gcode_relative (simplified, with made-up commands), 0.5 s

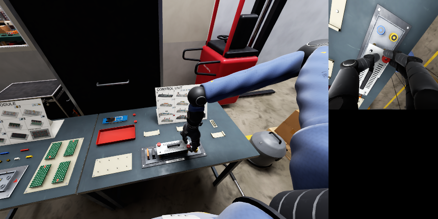R 504 -251 101, -1 -1 -100, -92 -39 1, 16, tips 0 -21 176, 15 8 172, -15 27 178. Base. Head -12 43. Camera 138 -24 778, 71 -14 -68, -20 -98 0

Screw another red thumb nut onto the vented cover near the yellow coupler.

G91 G1 X-4.9 Y3.4 Z14.2 A0.3 B0.0 C13.3 S23.0
M100 (thumb) 0.0 0.4 0.6
M100 (index) 0.0 0.8 1.1
M100 (middle) 0.0 -4.9 0.0
